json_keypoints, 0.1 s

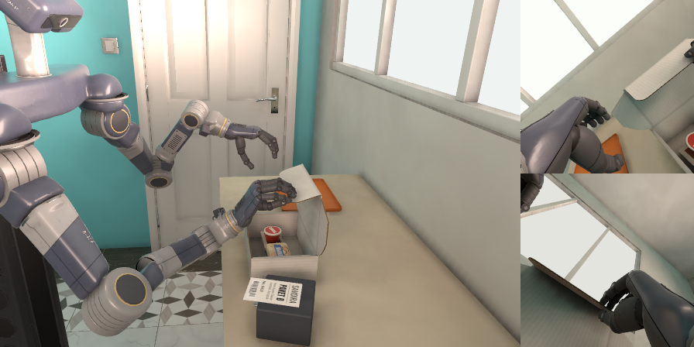R 590 47 210, 99 17 -1, 1 0 100, 6, tips 15 39 124, 21 59 126, 4 60 126, -13 59 122, -28 53 109. L 511 274 222, 47 2 -88, -88 -3 -47, 62, tips 15 -10 125, 21 -86 126, 4 -87 125, -12 -87 122, -28 -90 109. Base. Camera 561 -825 599, -5 93 -36, 100 6 2
{"right": {"points": [471.7, 26.3, 212.2, 589.8, 46.6, 197.5, 590.2, 46.6, 223.4], "thumb": [15.0, 38.7, 124.4], "index": [21.2, 59.4, 126.3], "middle": [4.3, 59.8, 125.6], "ring": [-13.1, 58.8, 122.0], "little": [-27.9, 53.3, 108.8]}, "left": {"points": [454.6, 272.3, 328.2, 475.4, 273.1, 203.1, 547.3, 275.7, 241.8], "thumb": [15.3, -9.7, 124.5], "index": [21.1, -86.1, 125.6], "middle": [4.0, -86.7, 125.2], "ring": [-12.3, -87.5, 121.9], "little": [-27.7, -89.5, 108.8]}, "base": [0.0, 0.0, 0.000]}

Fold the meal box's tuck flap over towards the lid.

{"right": {"points": [474.2, 26.7, 210.7, 592.0, 46.4, 185.8, 592.9, 46.6, 230.7], "thumb": [15.0, 25.2, 124.4], "index": [21.2, 71.0, 124.8], "middle": [4.3, 71.8, 124.6], "ring": [-12.6, 67.9, 121.5], "little": [-27.9, 67.8, 108.8]}, "left": {"points": [454.7, 272.5, 328.1, 474.4, 273.1, 202.5, 548.4, 275.9, 242.2], "thumb": [15.3, -7.0, 124.5], "index": [21.1, -85.9, 125.1], "middle": [4.0, -86.6, 125.2], "ring": [-12.3, -87.3, 121.9], "little": [-27.7, -89.6, 108.8]}, "base": [0.0, -0.1, 0.000]}
